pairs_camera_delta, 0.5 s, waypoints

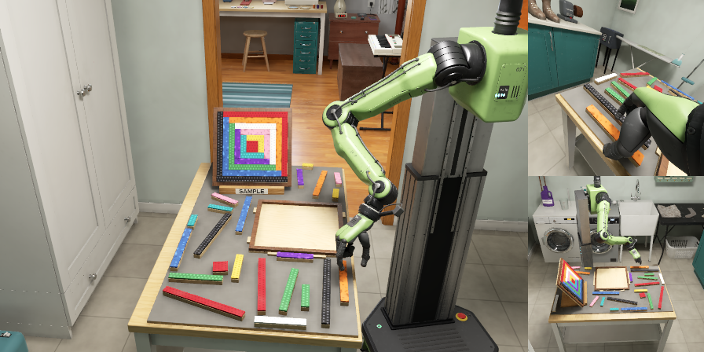R 246 246 1392, 5 97 22, -95 11 -29, 33, tips 15 13 124, 16 79 125, 6 44 74, -10 40 66. Base. Camera 946, 0 -88 -47

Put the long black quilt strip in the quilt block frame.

position x=-76 y=+28 z=-36 rotation rx=-4.9 ry=+21.3 rz=+12.8 grip=-15 thumb thumb_x=+0 thumb_y=+12 thumb_z=+0 index index_x=-1 index_y=-10 index_z=+0 middle middle_x=+0 middle_y=+0 middle_z=+0 ring ring_x=+0 ring_y=+0 ring_z=+0
